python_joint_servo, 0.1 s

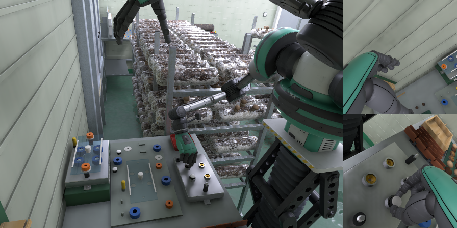R joints 5 41 -24 98 76 -82 -86, 325 -193 59, 1 0 -100, -26 97 0, 7, tips 15 31 124, 15 61 125, 7 45 63, -10 42 56, -22 42 51. L joints 121 5 -86 61 -97 90 -124, 533 -50 606, 0 0 -100, -100 0 0, 96, tips 15 12 123, 21 -106 124, 4 -106 125, -13 -107 122, -28 -104 102. Torso joints 448. Base. Camera 604 525 720, -22 -85 -48, -97 22 6
right.servo_j([0.092, 0.711, -0.411, 1.719, 1.331, -1.426, -1.500])
right.gripper.move(0.007)
right.move_thumb(0.015, 0.031, 0.124)
right.move_index(0.015, 0.061, 0.125)
right.move_middle(0.007, 0.045, 0.063)
right.move_ring(-0.010, 0.042, 0.056)
right.move_little(-0.022, 0.042, 0.051)
left.servo_j([2.111, 0.095, -1.493, 1.073, -1.698, 1.579, -2.168])
left.gripper.move(0.096)
left.move_thumb(0.015, 0.012, 0.123)
left.move_index(0.021, -0.106, 0.124)
left.move_middle(0.004, -0.106, 0.125)
left.move_ring(-0.013, -0.107, 0.122)
left.move_little(-0.028, -0.104, 0.102)
torso.move(0.448)
base.move(0.000, 0.000, 0.000)

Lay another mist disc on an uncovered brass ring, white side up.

right.servo_j([0.093, 0.707, -0.414, 1.710, 1.328, -1.423, -1.507])
right.gripper.move(0.000)
right.move_thumb(0.016, 0.042, 0.121)
right.move_index(0.017, 0.050, 0.122)
right.move_ring(-0.010, 0.042, 0.057)
left.servo_j([2.111, 0.094, -1.493, 1.072, -1.698, 1.579, -2.169])
